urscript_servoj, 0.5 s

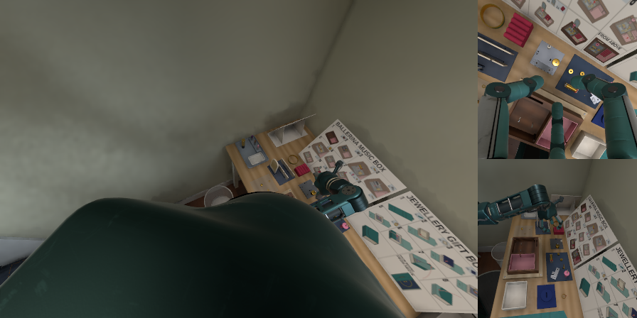R joints 38 13 102 44 -94 93, 475 -205 985, 30 -16 -94, -59 -80 -5, 46, tips 0 -32 153, 27 15 152, -27 15 152. Torso joints 811. Base. Camera 89 29 1688, 43 22 -88, 45 -89 0
servoj([0.6708, 0.2211, 1.7849, 0.7626, -1.6486, 1.6264])
rq_move(176)
set_thumb([0.000, -0.032, 0.153])
set_index([0.027, 0.015, 0.152])
set_middle([-0.027, 0.015, 0.152])
set_torso([0.811])
set_base([0.000, 0.000, 0.0000])

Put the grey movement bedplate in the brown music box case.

servoj([0.5940, 0.5512, 1.1453, 0.6521, -1.6027, 1.6583])
set_thumb([0.000, -0.032, 0.152])
set_index([0.027, 0.016, 0.152])
set_middle([-0.027, 0.016, 0.152])
set_base([0.000, 0.000, -0.0003])
